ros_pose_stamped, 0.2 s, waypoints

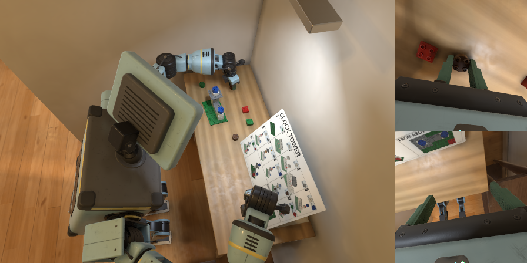R 500 -210 204, 0 0 -100, 0 -100 0, 110. L 600 533 19, 19 6 -98, 30 -95 0, 30. Base. Camera 315 -363 1116, 4 49 -87, 99 -13 -3
right_pose: {position: {x: 0.4996, y: -0.2096, z: 0.2036}, orientation: {x: -1.000, y: 0.000, z: 0.000, w: 0.002}}
right_gripper: {position: 0.1100}
left_pose: {position: {x: 0.6000, y: 0.5328, z: 0.0189}, orientation: {x: -0.984, y: -0.150, z: -0.100, w: 0.015}}
left_gripper: {position: 0.0301}
base: {forward: 0.0000, left: 0.0000, turn_left: 0.000}

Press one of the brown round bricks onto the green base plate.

left_pose: {position: {x: 0.5938, y: 0.5343, z: 0.0399}, orientation: {x: -0.984, y: -0.150, z: -0.100, w: 0.015}}
left_gripper: {position: 0.0000}
base: {forward: -0.0001, left: 0.0002, turn_left: 0.000}
